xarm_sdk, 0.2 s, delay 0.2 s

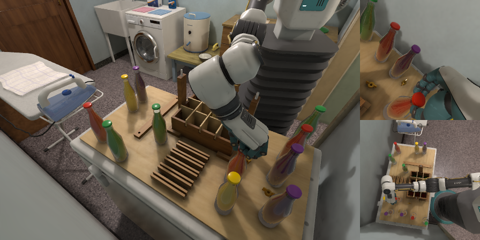R 622 -247 1041, -1 0 -100, 25 97 0, 19, tips 16 29 124, 24 64 125, 6 63 125, -10 40 64, -21 39 57. Base. Camera 922 -351 1425, -70 -15 -70, -18 98 -3
arm.set_servo_cartesian([621.9, -246.7, 1040.8, 179.9, -0.5, 165.4])
arm.set_gripper_position(170)
arm.move_thumb(15.8, 29.3, 123.9)
arm.move_index(23.9, 63.8, 125.1)
arm.move_middle(5.9, 63.0, 125.2)
arm.move_ring(-9.6, 40.0, 63.5)
arm.move_little(-20.7, 39.1, 57.2)
base.move(0.0, 0.0, 0.0)

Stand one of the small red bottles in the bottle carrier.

arm.set_servo_cartesian([622.2, -246.8, 1043.3, 179.9, -0.5, 165.4])
arm.set_gripper_position(31)
arm.move_thumb(16.8, 46.3, 118.9)
arm.move_index(22.7, 55.1, 122.3)
arm.move_middle(6.0, 53.3, 121.3)
arm.move_ring(-9.5, 40.1, 58.8)
arm.move_little(-20.6, 39.4, 53.7)
